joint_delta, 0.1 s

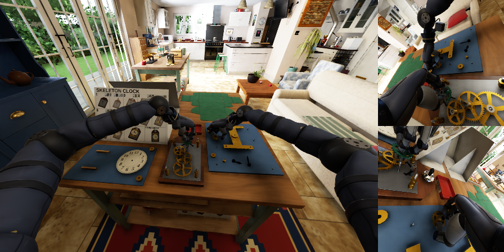R joints 86 29 -94 64 106 -46 -27, 684 -110 32, 3 3 -100, 59 81 4, 13, tips 17 27 106, 17 67 107, 6 43 75, -10 40 66, -22 39 60. L joints 84 34 -79 94 84 -61 3, 575 42 106, 0 0 -100, -56 83 0, 3, tips 16 -37 123, 24 -55 125, 5 -56 124, -10 -40 59, -21 -40 54. Torso joints 577. Base. Camera 137 6 511, 80 5 -60, 6 -100 0

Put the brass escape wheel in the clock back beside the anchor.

R499499500499500500499500t500500500i499500500m500500499r500500500l500500500 L516498502496515489499497t500486495i498507497m500506497r500499499l500499498
